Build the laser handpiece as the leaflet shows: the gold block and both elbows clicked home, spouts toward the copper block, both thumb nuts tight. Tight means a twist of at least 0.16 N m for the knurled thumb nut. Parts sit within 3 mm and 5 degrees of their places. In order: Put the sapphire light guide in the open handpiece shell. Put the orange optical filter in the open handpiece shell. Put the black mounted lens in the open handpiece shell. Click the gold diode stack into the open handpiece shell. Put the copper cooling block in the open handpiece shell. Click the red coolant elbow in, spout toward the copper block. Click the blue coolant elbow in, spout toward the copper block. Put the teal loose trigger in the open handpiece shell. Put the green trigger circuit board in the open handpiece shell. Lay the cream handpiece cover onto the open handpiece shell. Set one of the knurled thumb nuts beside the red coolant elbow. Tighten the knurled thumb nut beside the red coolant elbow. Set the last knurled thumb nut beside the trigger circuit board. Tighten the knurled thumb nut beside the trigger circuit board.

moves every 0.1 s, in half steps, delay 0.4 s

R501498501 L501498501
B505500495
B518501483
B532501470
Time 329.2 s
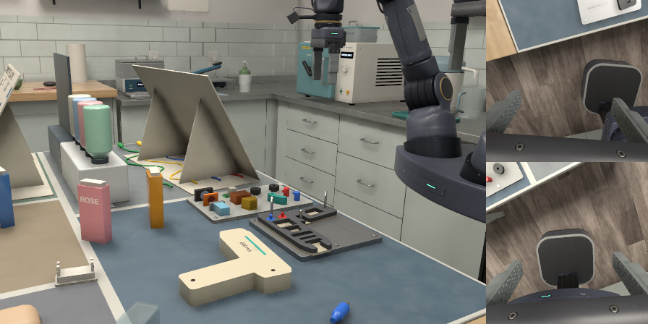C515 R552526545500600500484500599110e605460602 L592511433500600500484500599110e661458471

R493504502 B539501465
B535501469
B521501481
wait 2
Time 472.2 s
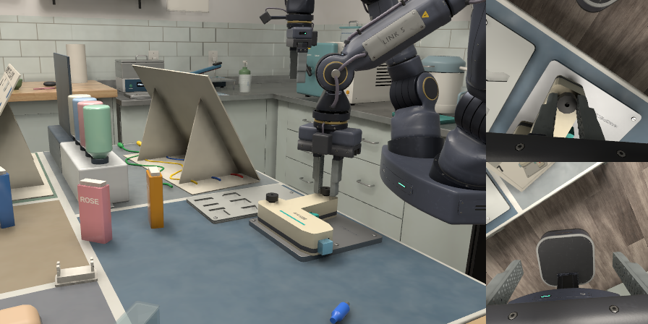C515 R536526554500600500495500600110e595461605 L542573465500600500577500436023e606469457

hold
hold
hold
L502498501500450500500
L502498501500402500500
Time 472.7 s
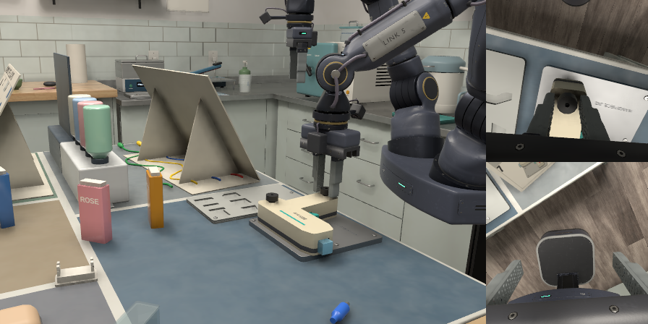C515 R536526554500600500495500600110e595461605 L542573465500600500561500421029e607470456

L500496503500380500500
L502498501500378500500
L502498501500376500500
L502498501500376500500
L502498501500378500500
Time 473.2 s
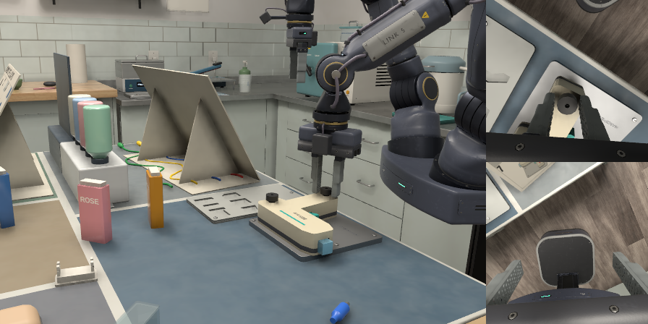C515 R536526554500600500495500600110e595461605 L542573465500600500589500454029e606469457

L502498501500380500500
L502498501500376500500
L502498501500376500500
L502498501502376501500
L502500501502378501500
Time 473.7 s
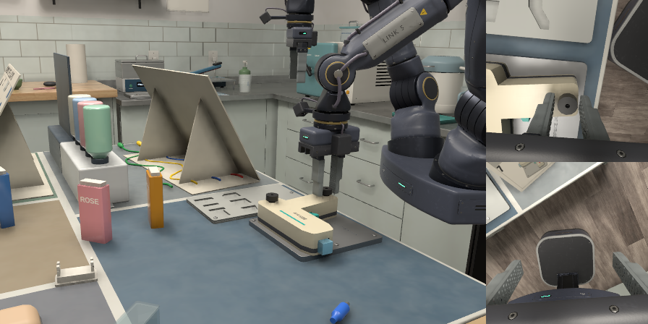C515 R536526554500600500495500600110e595461605 L542573465499600500582500557029e605467462

L502500501501378498500
L503498502501378498500
L502498501500378500500e495496514
L503498500500378500500
L503498500500378500500
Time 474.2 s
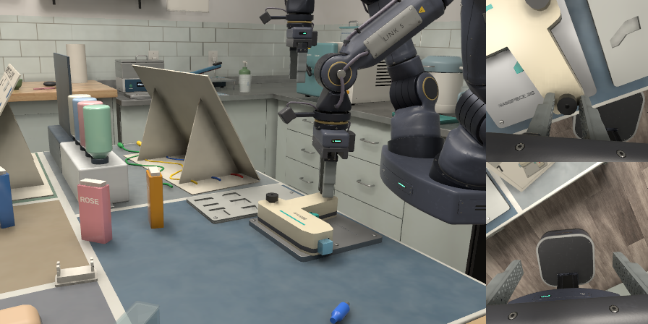C515 R536526554500600500495500600110e595461605 L542573465499600500486500599029e604465467

L500498503502380501500
L500498503502378501500
L502498501500378500500
L502498501500380500500
L502500501500378500500
